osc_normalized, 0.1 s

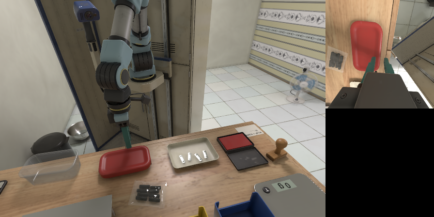R 398 -526 59, 0 0 -100, -70 71 0, 25. Camera 753 -807 474, -48 68 -55, 84 54 -6

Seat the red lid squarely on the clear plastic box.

[0.006, -0.008, -0.013, 0.000, 0.000, 0.000, 0.38]
